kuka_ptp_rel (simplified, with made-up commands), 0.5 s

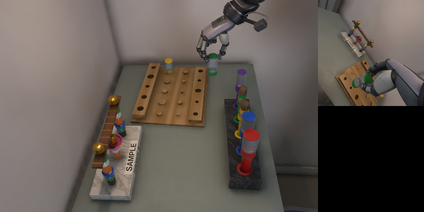R joints 144 63 49 116 -90 -58 40, 494 -185 240, 1 0 -100, 98 19 1, 22, tips 13 21 104, 20 55 105, 6 56 105, -9 36 47. Torso joints 732. Base. Camera 475 486 687, 21 -70 -68, -98 -19 -10

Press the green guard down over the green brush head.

PTP_REL {A1 5.45, A2 4.27, A3 2.16, A4 13.22, A5 2.34, A6 -3.18, A7 2.96}
GRIP(7.2)
